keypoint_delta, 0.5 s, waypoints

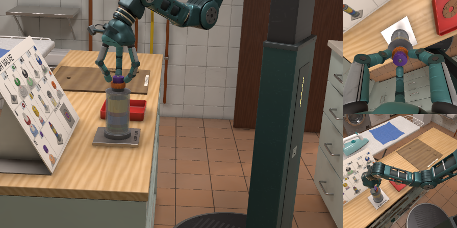R -132 426 1565, 0 100 0, 85 0 53, 40, tips 0 -28 153, 25 14 153, -24 14 152. Base. Camera 618, 1 32 95, 100 -4 0

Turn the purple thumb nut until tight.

R500500500524500515477500485t500514500i487493500m511493500 B500500500
